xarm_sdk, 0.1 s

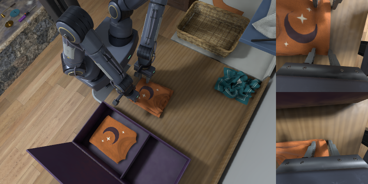R 350 -156 21, 0 1 -100, -100 -3 0, 40. L 343 -19 21, -1 -21 -98, -100 -3 1, 40. Base. Camera 668 -343 944, -31 24 -92, 81 57 -13
right.set_servo_cartesian([349.7, -156.1, 20.7, 179.8, 0.6, -88.3])
right.set_gripper_position(312)
left.set_servo_cartesian([342.5, -18.6, 20.8, 179.2, -12.3, -88.1])
left.set_gripper_position(306)
base.move(0.0, 0.0, 0.0)

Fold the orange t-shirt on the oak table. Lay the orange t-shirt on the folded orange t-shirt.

right.set_servo_cartesian([347.4, -156.5, 20.1, 179.8, 0.6, -88.3])
left.set_servo_cartesian([338.9, -18.6, 20.2, 179.2, -12.3, -88.1])
